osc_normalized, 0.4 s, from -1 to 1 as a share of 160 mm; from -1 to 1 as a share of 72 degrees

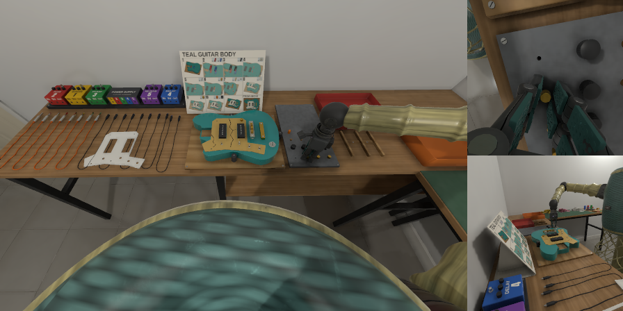R 580 -269 31, 0 0 -100, 95 -33 0, 18. Base. Head 7 55. Camera 122 8 635, 57 7 -82, 12 -99 0

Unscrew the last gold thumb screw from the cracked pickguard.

[0.001, 0.002, 0.059, 0.000, 0.000, 0.000, 0.70, 0.000, 0.000, 0.000, 0.000, 0.000]
